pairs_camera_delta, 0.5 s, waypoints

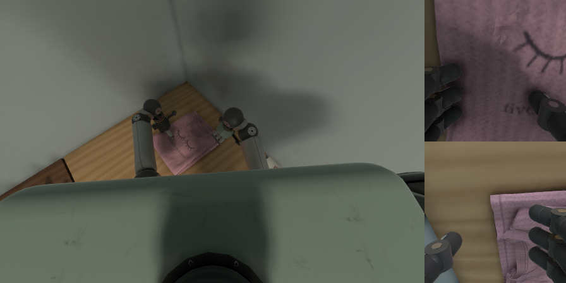R 63 -39 754, -6 21 97, -78 60 -18, 64, tips 0 -42 145, 23 40 146, 0 40 146, -23 40 146. L -262 -50 846, 3 44 90, 65 67 -35, 63, tips 0 41 145, 23 -40 147, 0 -39 146, -23 -40 146. Base. Head -4 66. Camera 787, 0 -41 -91

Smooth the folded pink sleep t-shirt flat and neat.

R: position x=+1 y=+0 z=+0 rotation rx=+0.2 ry=+0.6 rz=-0.2 thumb thumb_x=+0 thumb_y=-1 thumb_z=+0 index index_x=+0 index_y=+0 index_z=+0 middle middle_x=+0 middle_y=+0 middle_z=+0 ring ring_x=+0 ring_y=+0 ring_z=+0 | L: position x=-18 y=+4 z=-30 rotation rx=+0.2 ry=+0.0 rz=-0.4 grip=+1 thumb thumb_x=+0 thumb_y=+0 thumb_z=+0 middle middle_x=+0 middle_y=+0 middle_z=+0 ring ring_x=+0 ring_y=+0 ring_z=+0 | base forward=+0 left=+0 turn_left=+0.0 | head pan=-0.1 tilt=-0.1
